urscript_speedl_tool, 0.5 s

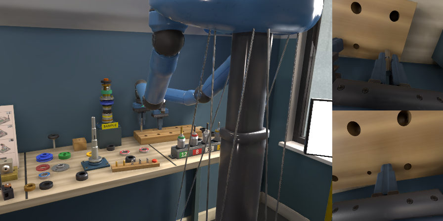R -31 494 1577, 0 100 0, -92 0 -40, 0. L -141 448 1526, 0 100 0, -92 0 -39, 13. Base. Camera 548, 0 24 97, 100 -2 0

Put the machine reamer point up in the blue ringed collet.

speedl(in_tool([0.000, 0.000, 0.000, 0.00, 0.00, 0.00]), a=5) # right
rq_move(255) # right
speedl(in_tool([0.005, 0.001, 0.014, 0.01, 0.00, 0.00]), a=5) # left
rq_move(189) # left
set_base([0.000, 0.000, 0.000])
